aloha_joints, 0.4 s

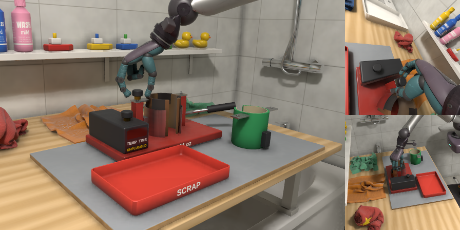R joints -5 54 47 71 -41 34 3, 608 377 156, -1 -2 -100, 64 77 -2, 37, tips 15 21 124, 24 73 125, 6 72 125, -10 40 64, -21 39 57. Torso joints 685. Camera -111 792 324, 78 -57 -26, -59 -81 4
[-0.080, 0.947, 0.819, 1.244, -0.716, 0.599, 0.053, 0.38, 0.015, 0.021, 0.124, 0.024, 0.073, 0.125, 0.006, 0.072, 0.125, -0.010, 0.040, 0.064, -0.021, 0.039, 0.057, 0.685]

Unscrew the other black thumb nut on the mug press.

[-0.585, 0.813, 0.186, 1.224, -0.825, 0.759, 1.210, 0.38, 0.016, 0.021, 0.124, 0.024, 0.073, 0.125, 0.006, 0.072, 0.125, -0.010, 0.040, 0.066, -0.021, 0.039, 0.059, 0.685]
